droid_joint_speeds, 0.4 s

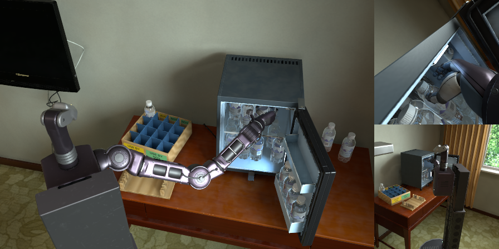R joints -42 53 96 63 74 -31 57, 122 -833 400, 92 -39 -9, -39 -92 0, 42, tips 13 12 104, 20 66 105, 5 67 105, -8 34 55, -18 33 50. Torso joints 698. Base. Camera -906 -26 1425, 69 -30 -66, -42 -91 -3

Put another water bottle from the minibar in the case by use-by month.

[0.16, 0.23, -0.23, -0.26, -0.06, 0.14, 0.03, 0.49, 0.000, 0.000, 0.000, 0.000, 0.000, 0.000, 0.000, 0.000, 0.000, 0.000, 0.000, 0.000, 0.000, 0.000, 0.000, 0.000, 0.000, 0.000, 0.000]
